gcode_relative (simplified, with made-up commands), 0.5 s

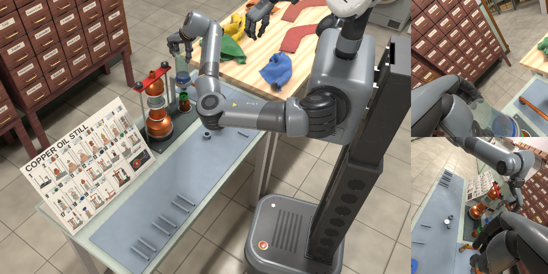R 365 -296 1119, 0 0 -100, 67 74 0, 9, tips 17 34 123, 25 60 124, 6 59 125, -13 40 67. L 621 -134 1074, 0 1 -100, -89 45 0, 48, tips 17 -14 124, 26 -79 125, 6 -78 125, -14 -43 56. Base. Camera 141 992 1956, 22 -63 -74, -95 -32 0

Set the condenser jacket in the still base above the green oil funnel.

T1 G91 G1 X0.0 Y0.0 Z0.0 A0.0 B0.0 C0.0 S9.1
T2 G91 G1 X0.2 Y-0.7 Z-13.2 A0.0 B0.0 C0.0 S33.4
